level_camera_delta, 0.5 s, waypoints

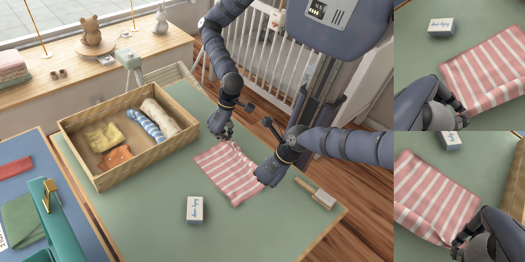R 136 746 680, 39 91 15, -76 41 -51, 0, tips 14 35 124, 18 48 125, 6 44 65, -10 42 58, -22 41 53. L 247 748 521, 22 90 39, 74 -41 53, 0, tips 16 -36 125, 17 -51 125, 6 -45 63, -10 -43 56, -22 -42 51. Base. Camera 1604, 2 72 69, 100 -3 0

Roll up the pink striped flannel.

R505507503504500494500t502508498i501492497m500501499r500500499l501500500 L505507503504500494501t501483494i503515494m500500501r500500500l501501501 B500500501
